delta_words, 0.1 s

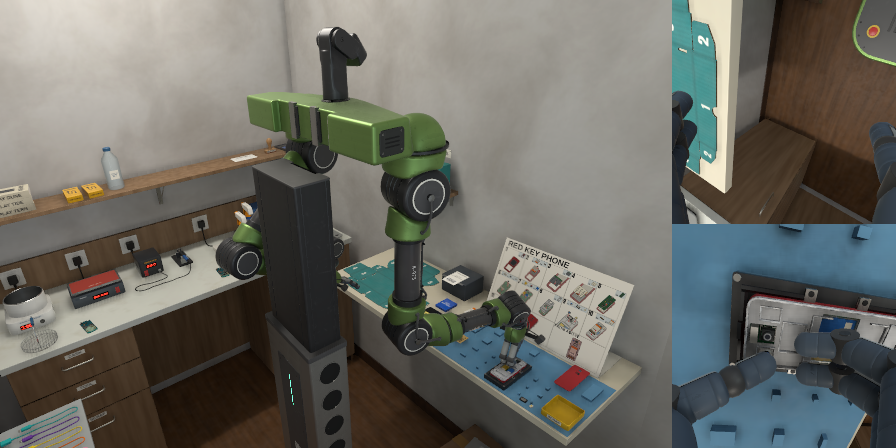R 488 1004 1124, -5 100 -6, -62 -8 -78, 12, tips 0 -14 127, 12 15 130, -12 15 131. L -33 921 1382, 34 89 30, -66 45 -60, 126, tips 0 75 145, 12 -74 147, -12 -74 147. Base. Camera 1931, -2 41 91, 100 6 0

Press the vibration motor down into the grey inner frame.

R left 1 down 4 near 1 tipaway 0 open 6t500494505i500500500m500500500 L right 1 tipaway 0 B500500500
